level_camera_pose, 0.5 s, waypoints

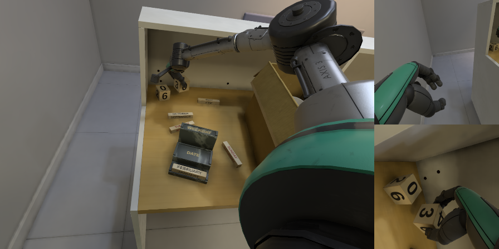R 26 393 688, 43 84 33, -54 -5 84, 45, tips 16 17 125, 23 76 125, 7 76 125, -10 43 56, -22 42 51. L -387 334 159, 38 82 43, 37 29 -88, 25, tips 15 -27 124, 24 -66 126, 6 -67 125, -10 -40 66, -22 -39 59. Base. Head -43 35. Camera 481, 10 68 73, 99 -14 0
R506598422543584533446495584045t500500500i500500500m500500500r500500500l500500500 L403583290538582543537529412025t500500500i500500500m500500500r500500500l500500500 B500500500 E500500

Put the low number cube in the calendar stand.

R512591409528576559408502540031t500521495i499489498m499490497 L403583290538582543537529412024m500501500r500500499l501500500
